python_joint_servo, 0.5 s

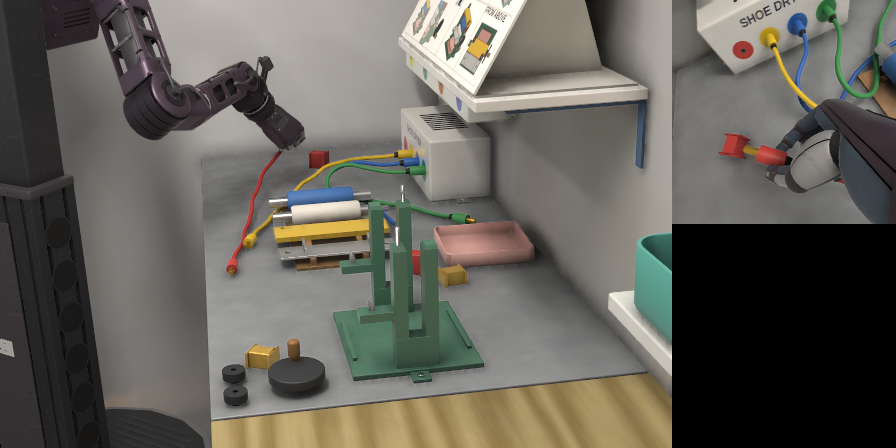R joints -35 35 13 126 15 -57 126, 350 -325 913, 69 42 -59, 12 -87 -48, 6, tips 13 27 104, 13 53 105, 5 38 54, -9 36 48, -18 35 44. Torso joints 782. Base. Camera -1305 -1494 1447, 79 51 -34, 53 -85 -5
arm.servo_j([-0.609, 0.603, 0.230, 2.207, 0.257, -0.995, 2.193])
arm.gripper.move(0.006)
arm.move_thumb(0.013, 0.027, 0.104)
arm.move_index(0.013, 0.053, 0.105)
arm.move_middle(0.005, 0.038, 0.054)
arm.move_ring(-0.009, 0.036, 0.048)
arm.move_little(-0.018, 0.035, 0.044)
torso.move(0.782)
base.move(0.000, 0.000, 0.000)

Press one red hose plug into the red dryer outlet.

arm.servo_j([-0.410, 0.570, 0.281, 2.050, 0.408, -1.128, 2.370])
arm.gripper.move(0.000)
arm.move_thumb(0.014, 0.034, 0.102)
arm.move_index(0.014, 0.045, 0.103)
arm.move_ring(-0.009, 0.035, 0.048)
